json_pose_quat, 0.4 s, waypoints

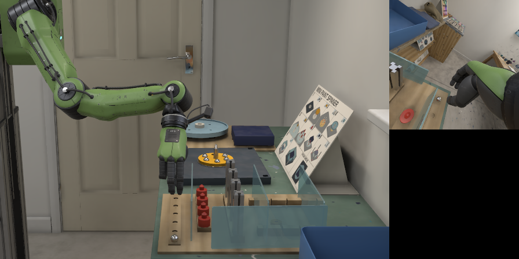R 482 -609 152, 0 0 -100, -18 -98 0, 27, tips 15 25 125, 24 68 125, 6 68 126, -10 40 66. Base. Camera 424 -1821 627, 8 96 -27, 100 -8 1
{"arm": {"position": [0.482, -0.609, 0.152], "rotation": [0.002, -0.996, 0.089, 0.000], "gripper": 0.027, "thumb": [0.015, 0.025, 0.125], "index": [0.024, 0.068, 0.125], "middle": [0.006, 0.068, 0.126], "ring": [-0.010, 0.040, 0.066]}, "base": [0.000, 0.000, 0.000]}

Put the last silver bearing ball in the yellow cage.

{"arm": {"position": [0.475, -0.622, 0.059], "rotation": [-0.001, -1.000, 0.000, 0.000], "gripper": 0.028}}
